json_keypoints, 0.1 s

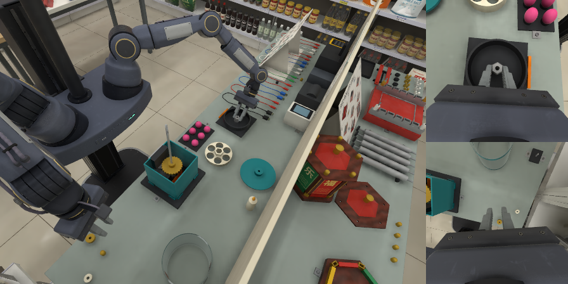R 466 -298 253, 20 6 -98, 33 -94 1, 20. L 483 439 32, -3 -58 -82, -100 5 0, 24. Base. Camera 760 -321 865, -28 53 -80, 84 54 7
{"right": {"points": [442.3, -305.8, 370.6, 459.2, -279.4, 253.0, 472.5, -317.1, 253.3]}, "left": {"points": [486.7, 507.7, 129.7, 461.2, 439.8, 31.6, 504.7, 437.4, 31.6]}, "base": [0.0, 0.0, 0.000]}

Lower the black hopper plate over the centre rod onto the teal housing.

{"right": {"points": [442.4, -305.7, 370.6, 459.2, -279.3, 253.0, 472.5, -317.0, 253.3]}, "left": {"points": [486.8, 507.8, 135.1, 472.8, 439.2, 37.1, 493.2, 438.1, 37.1]}}
